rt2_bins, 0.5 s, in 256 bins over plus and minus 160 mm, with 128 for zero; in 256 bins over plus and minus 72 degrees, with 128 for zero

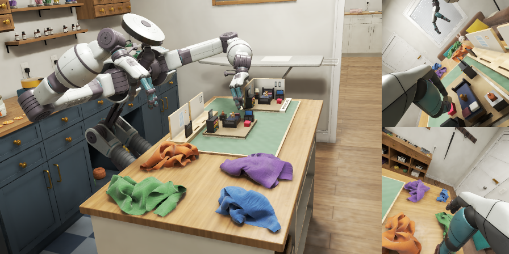R 523 -604 300, 1 1 -100, 93 -36 1, 119, tips 21 -14 152, 30 130 154, 6 130 155. L 711 -36 122, 25 -24 -94, -6 96 -26, 4, tips 21 -41 153, 24 -77 155, 9 -54 80. Base. Camera 1311 -1730 670, -44 83 -34, 90 44 -7

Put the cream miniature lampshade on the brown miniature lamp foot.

0 128 128 128 128 128 128 0 128 128 128 128 128 128 128 128 128 50 152 125 119 119 131 255 128 128 128 128 128 128 128 126 126 128 128 128
